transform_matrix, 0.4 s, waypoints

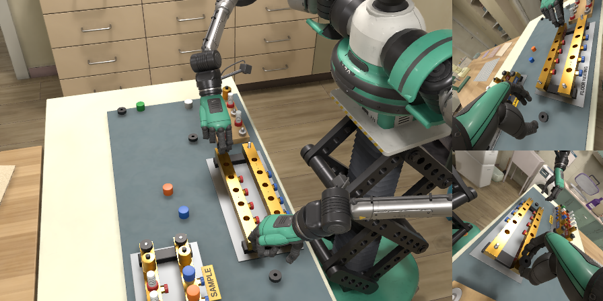R 404 -97 81, -1 -1 -100, 11 99 -1, 20, tips 16 29 124, 24 64 125, 6 64 125, -10 43 56, -22 42 51. L 423 293 98, 0 -1 -100, -68 73 0, 43, tips 15 -18 124, 24 -76 125, 6 -75 125, -10 -40 66, -22 -39 60. Base. Camera 746 889 945, -26 -72 -65, -94 34 0
right matrix: -0.994 0.110 -0.008 0.404 0.110 0.994 -0.008 -0.097 0.007 -0.009 -1.000 0.081; gripper: 0.020; thumb: 0.016 0.029 0.124; index: 0.024 0.064 0.125; middle: 0.006 0.064 0.125; ring: -0.010 0.043 0.056; little: -0.022 0.042 0.051
left matrix: -0.734 -0.679 0.000 0.423 -0.679 0.734 -0.006 0.293 0.004 -0.004 -1.000 0.098; gripper: 0.043; thumb: 0.015 -0.018 0.124; index: 0.024 -0.076 0.125; middle: 0.006 -0.075 0.125; ring: -0.010 -0.040 0.066; little: -0.022 -0.039 0.060
base: 0.000 0.000 0.000

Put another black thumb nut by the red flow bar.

right matrix: -0.994 0.110 -0.009 0.404 0.110 0.994 -0.008 -0.097 0.008 -0.009 -1.000 0.081; gripper: 0.005; thumb: 0.017 0.043 0.120; index: 0.023 0.056 0.123; middle: 0.006 0.059 0.123; ring: -0.010 0.042 0.056; little: -0.021 0.042 0.051
left matrix: -0.777 -0.630 -0.001 0.423 -0.630 0.777 -0.004 0.296 0.003 -0.002 -1.000 0.050; thumb: 0.015 -0.017 0.124; middle: 0.007 -0.076 0.125; little: -0.021 -0.039 0.059
